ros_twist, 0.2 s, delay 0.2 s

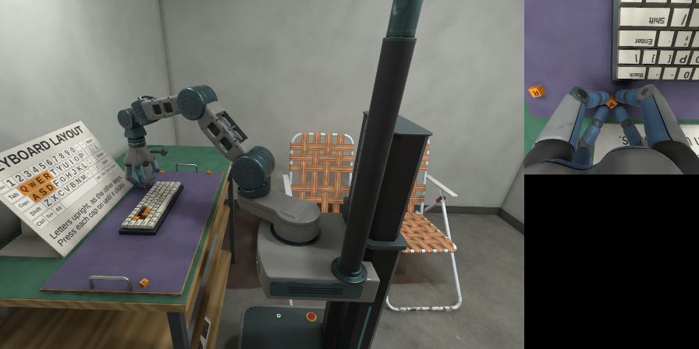R 636 -252 28, 0 0 -100, 70 72 0, 20, tips 0 -18 158, 23 0 157, 0 21 157, -20 0 157. Base. Camera 161 675 529, 1 -90 -43, -100 -2 2

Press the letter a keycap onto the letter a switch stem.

twist: {linear: {x: 0.000, y: 0.000, z: 0.000}, angular: {x: 0.00, y: 0.00, z: 0.00}}
gripper: {position: 0.000}
thumb: {thumb_x: 0.000, thumb_y: 0.008, thumb_z: 0.000}
index: {index_x: -0.011, index_y: 0.000, index_z: 0.000}
middle: {middle_x: 0.000, middle_y: -0.014, middle_z: 0.001}
ring: {ring_x: 0.014, ring_y: 0.000, ring_z: 0.000}
cmd_vel: {linear: {x: 0.000, y: 0.000}, angular: {z: 0.00}}
